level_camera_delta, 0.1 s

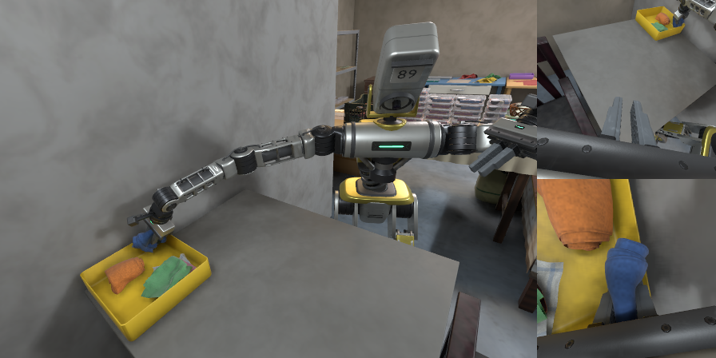R -457 561 717, -53 82 19, -66 -55 52, 20. L 459 289 539, -76 64 -13, -17 0 99, 14. Base. Camera 637, -4 45 89, 100 8 0

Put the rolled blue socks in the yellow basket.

R499506500500500500498 L500500500 B500500500
